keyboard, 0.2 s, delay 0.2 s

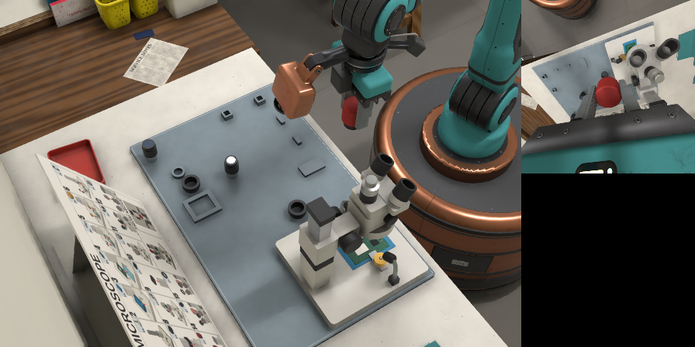R 141 874 771, 0 100 0, 43 0 -90, 38. Camera 1183, -1 80 59, 100 2 0

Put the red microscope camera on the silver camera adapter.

> d8 r1 s32 q1 x10
